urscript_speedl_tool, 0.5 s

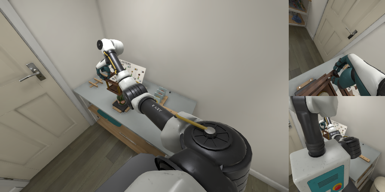R -259 429 573, 1 100 0, -100 1 6, 20, tips 15 29 124, 23 65 126, 7 64 125, -10 40 62, -22 40 56. Base. Head -41 46. Camera 1476, 1 73 68, 100 -1 0

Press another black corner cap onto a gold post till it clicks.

speedl(in_tool([-0.001, 0.004, -0.022, 0.00, 0.00, 0.00]), a=5)
rq_move(205)
set_thumb([0.000, 0.000, 0.000])
set_index([0.000, 0.000, 0.000])
set_middle([0.000, -0.002, 0.000])
set_ring([0.000, 0.000, 0.008])
set_little([0.001, 0.001, 0.005])
set_base([0.000, 0.000, 0.000])
set_head([0.00, 0.00])
